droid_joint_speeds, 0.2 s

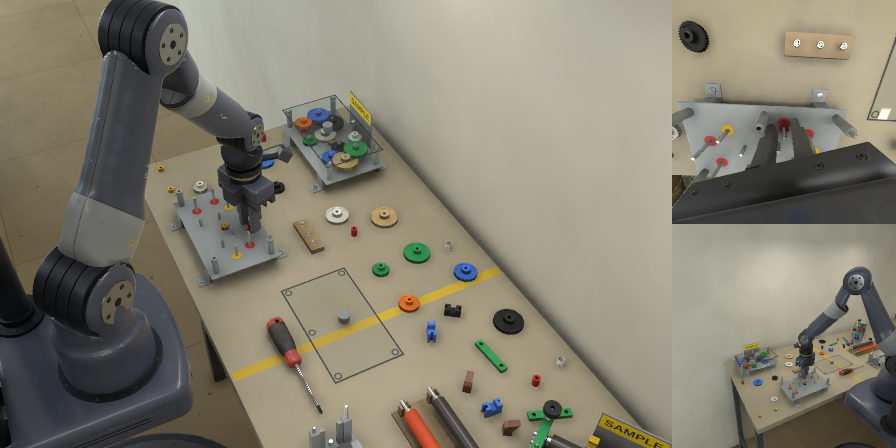R joints -36 41 100 0 39 16, 385 237 877, -1 -1 -100, 35 -94 1, 21. Torso joints 534. Base. Camera 78 -800 1907, 31 65 -70, 90 -44 -1

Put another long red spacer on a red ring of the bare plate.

[0.07, -0.23, -0.06, 0.02, 0.28, -0.04, 0.81, 0.000, 0.000, 0.000, 0.00]
